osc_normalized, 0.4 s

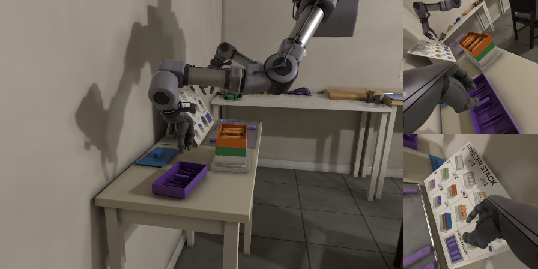R 505 -259 191, -3 -4 -100, 78 62 -5, 12, tips 15 28 124, 22 66 125, 5 44 74, -11 40 66, -27 37 59. L 432 450 131, 0 0 -100, 12 99 0, 21, tips 15 -29 124, 22 -65 126, 5 -65 125, -11 -40 66, -27 -38 59. Base. Camera 175 1355 455, 21 -93 -29, -98 -22 0

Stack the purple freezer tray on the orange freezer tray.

[0.000, 0.000, 0.000, 0.000, 0.000, 0.000, 0.76, 0.000, 0.000, 0.000, 0.000, 0.000, 0.000, 0.000, 0.000, 0.000, 0.000, 0.000, 0.000, 0.000, 0.000, 0.000, 0.000, 0.000, 0.000, 0.000, 0.000, 0.000, 0.57, 0.000, 0.000, 0.000, 0.000, 0.000, 0.000, 0.000, 0.000, 0.000, 0.000, 0.000, 0.000, 0.000, 0.000, 0.000, 0.088, -0.039, -0.056]
